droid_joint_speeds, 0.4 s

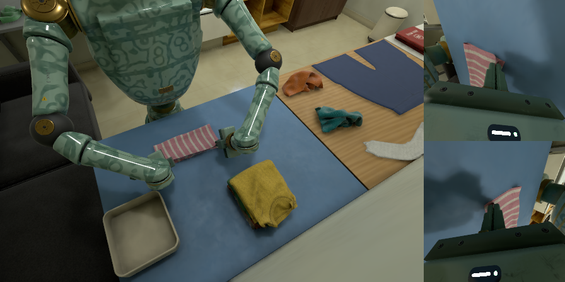R joints 64 24 -92 73 132 -103 -14, 361 -112 28, -58 15 -80, -81 -10 57, 2. L joints 62 24 -88 70 132 -108 -16, 371 122 26, -59 -14 -79, 81 -12 -58, 1. Torso joints 382. Base. Camera 777 -129 746, -49 27 -83, 45 89 2

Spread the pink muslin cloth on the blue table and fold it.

[0.00, -0.07, 0.00, -0.17, 0.06, -0.08, -0.07, 0.96, 0.01, -0.07, 0.00, -0.15, 0.05, -0.06, -0.05, 0.97, 0.000, 0.000, 0.000, 0.000]
